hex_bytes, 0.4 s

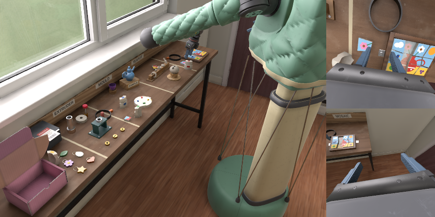R 668 694 2070, -59 59 55, 52 -25 82, 110. L 217 878 1935, -18 98 12, 51 -1 86, 54. Base. Camera 927, 2 57 82, 100 -4 0

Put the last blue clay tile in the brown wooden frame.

8037FD8018008008000008235DE85E7FEA2E833825800800800
